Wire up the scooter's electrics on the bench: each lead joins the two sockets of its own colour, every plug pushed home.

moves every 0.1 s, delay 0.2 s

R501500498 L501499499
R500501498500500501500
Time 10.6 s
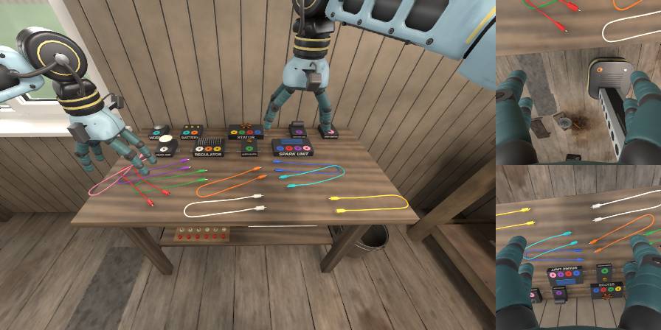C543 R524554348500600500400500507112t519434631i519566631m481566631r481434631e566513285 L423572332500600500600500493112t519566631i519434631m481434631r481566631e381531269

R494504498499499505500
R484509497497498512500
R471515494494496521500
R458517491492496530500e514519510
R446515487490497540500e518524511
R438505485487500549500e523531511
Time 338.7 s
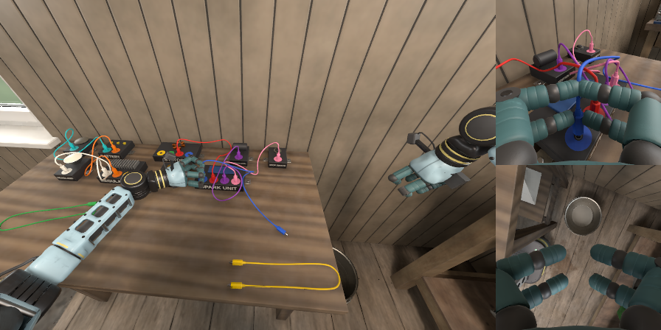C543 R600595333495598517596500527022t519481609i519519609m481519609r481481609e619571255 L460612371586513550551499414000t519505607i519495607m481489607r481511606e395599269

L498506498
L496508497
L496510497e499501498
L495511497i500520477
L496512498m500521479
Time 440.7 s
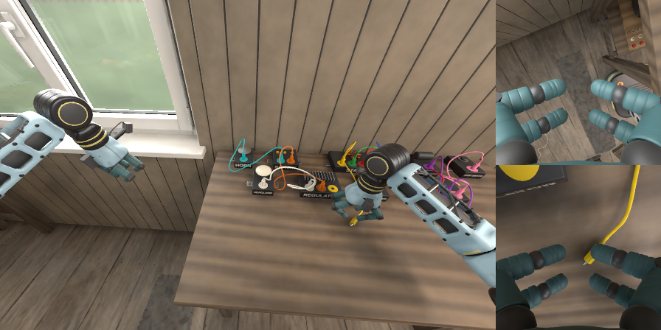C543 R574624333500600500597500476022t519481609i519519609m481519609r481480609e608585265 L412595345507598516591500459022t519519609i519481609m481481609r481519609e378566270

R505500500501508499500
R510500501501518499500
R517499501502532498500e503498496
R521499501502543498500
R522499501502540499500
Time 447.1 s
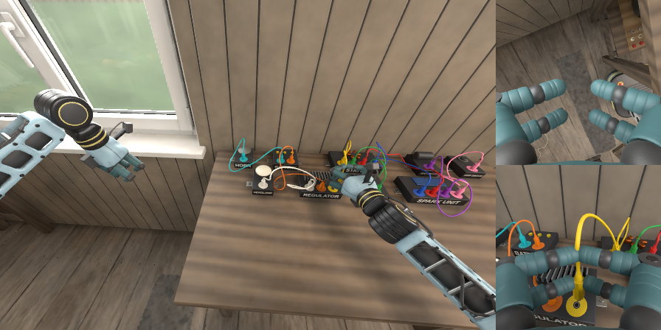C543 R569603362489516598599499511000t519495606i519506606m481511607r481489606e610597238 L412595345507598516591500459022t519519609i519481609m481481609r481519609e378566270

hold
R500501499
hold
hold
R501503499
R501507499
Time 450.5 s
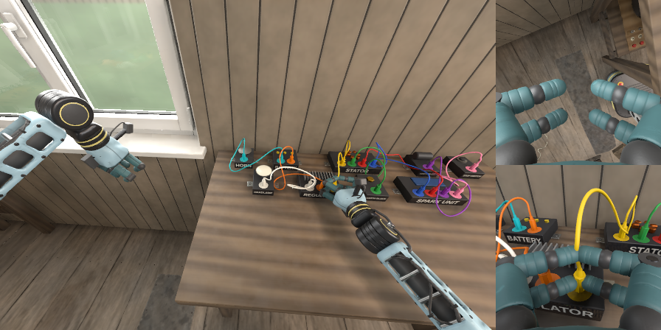C543 R569615362490515598599499511000t519494606i519506606m481511607r481491606e601606237 L412596346507598516591500459022t519519609i519481609m481481609r481519609e379567271

R500496499t500491502m500509503r500491503
R500496496t500497500i500504501m500504501r500496501
R501497494t500501500m500501500r500499500
R501498491i500499500m500499500
R502496486t500501500i500499500r500501500
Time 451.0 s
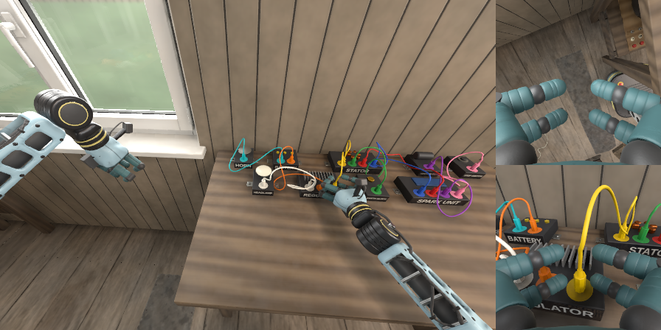C543 R569615361490514598599499511025t519479609i519520609m481521609r481480609e602606235 L412595345507598516591500459022t519519609i519481609m481481609r481519609e378566270

R502489479m500499500e505496481
R504479472498500500500e513487478
R506470466488500499500e539456488
R507467464476499498500e559419504
R509473468462498495500e561393523
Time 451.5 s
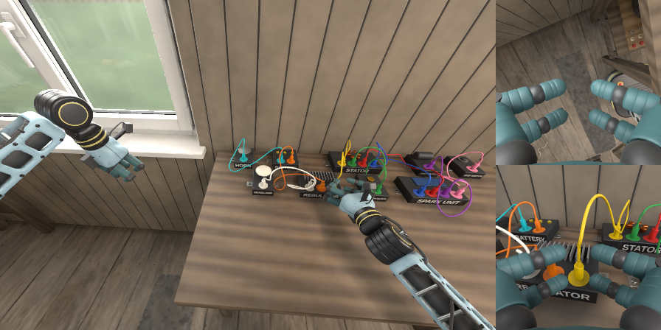C543 R570610353490516598599499511022t519481609i519519609m481519609r481481609e604604229 L412595345507598516591500459022t519519609i519481609m481481609r481519609e378566270

R515481474453498492500e541408531
R524488478448497490500e516450536
R528490480446495491500e497493544
R528490481446492493500e487512556
R530489483448490495500e482511563
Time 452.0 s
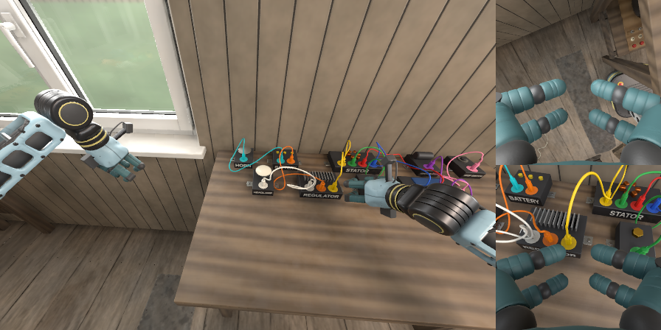C543 R577602342493568573599496513022t519481609i519519609m481519609r481481609e623571236 L412595345507598516591500459022t519519609i519481609m481481609r481519609e378566270

R536485483459490496500
R541482484472492496500
R539483485485495497500
R532487488
R519492493
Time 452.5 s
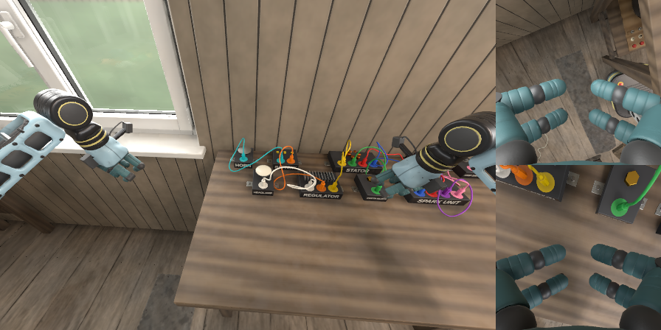C543 R593598334494598520597500526022t519481609i519519609m481519609r481481609e618572254 L412595345507598516591500459022t519519609i519481609m481481609r481519609e378566270

R509496497
hold
hold
hold
hold
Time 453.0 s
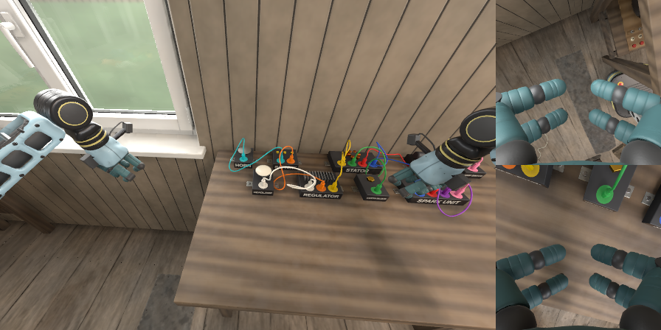C543 R599595332495598517596500527022t519481609i519519609m481519609r481481609e619570254 L412595345507598516591500459022t519519609i519481609m481481609r481519609e378566270

hold
hold
R500500499
hold
hold
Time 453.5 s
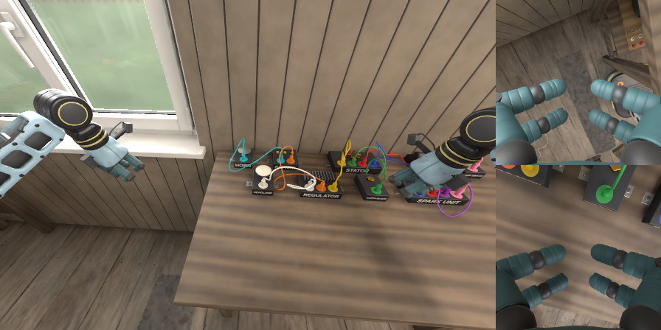C543 R599595332495598517596500527022t519481609i519519609m481519609r481481609e619570254 L412595345507598516591500459022t519519609i519481609m481481609r481519609e378566270

hold
hold
hold
hold
hold
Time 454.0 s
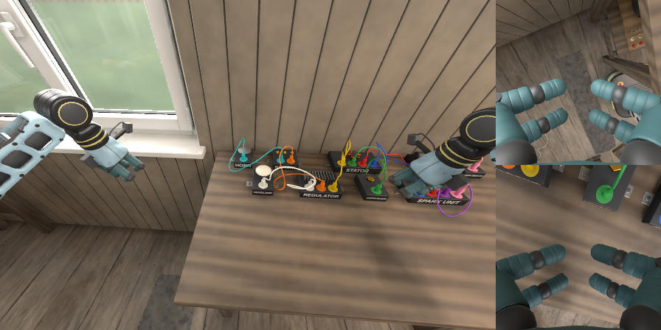C543 R599595332495598517596500527022t519481609i519519609m481519609r481481609e619570254 L412595345507598516591500459022t519519609i519481609m481481609r481519609e378566270

done
